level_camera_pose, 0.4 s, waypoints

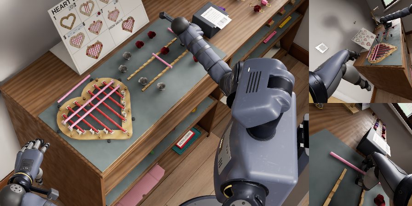R 233 1610 1404, 0 100 0, 65 0 76, 7, tips 18 31 106, 18 64 108, 6 43 74, -10 40 66, -22 39 60. L -271 1373 685, 8 91 40, -8 40 -91, 96, tips 15 12 123, 21 -106 124, 4 -106 125, -13 -107 122, -28 -104 102. Camera 1621, 5 83 56, 100 -5 0
R558903601500600500565500576007t500500500i500500500m500500500r500500500l500500500 L432843421508591540492540409096t500500500i500500500m500500500r500500500l500500500

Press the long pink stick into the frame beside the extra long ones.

R558904601500600500565500576006t500502500i500498500l501500500
